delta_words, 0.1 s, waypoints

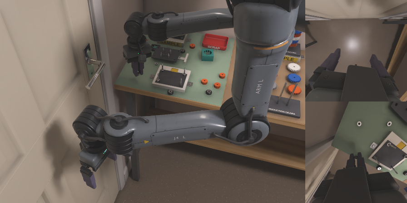R -58 791 916, -1 100 0, 90 0 43, 11. L -147 781 474, 0 100 0, 47 0 88, 94. Base. Camera 852, 0 72 69, 100 0 0

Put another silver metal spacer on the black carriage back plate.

R right 40 up 10 near 10 tipaway 0 close 11 L left 1 down 1 B500500500
